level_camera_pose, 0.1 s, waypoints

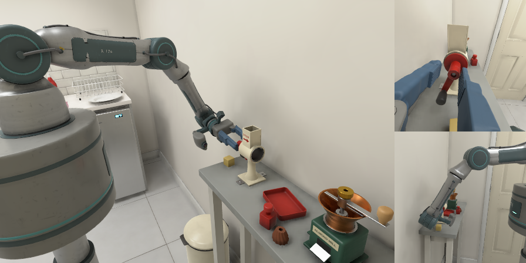R 114 411 810, 44 16 -89, -89 22 -40, 40. Camera 520, -3 39 92, 100 8 0
R528603453544516411411522460040

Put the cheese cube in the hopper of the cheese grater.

R524603460545524414411519459043
